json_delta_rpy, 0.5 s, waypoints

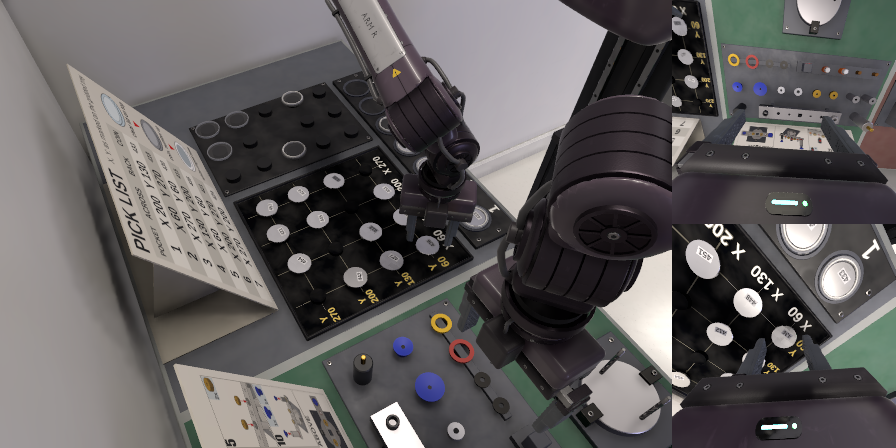R 285 2 44, 0 -1 -100, -78 62 0, 52. L 417 287 236, 0 0 -100, 0 100 0, 110. Base. Camera 658 396 742, -28 -55 -79, -88 47 -2

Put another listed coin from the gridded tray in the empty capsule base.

{"right": {"position": {"x": -0.2, "y": -2.1, "z": -19.8}}, "left": {"position": {"x": -0.1, "y": -0.3, "z": 0.1}, "rotation": {"roll": 0.1, "pitch": 0.0, "yaw": 0.0}}, "base": {"forward": -0.1, "left": -0.2, "turn_left": 0.0}}
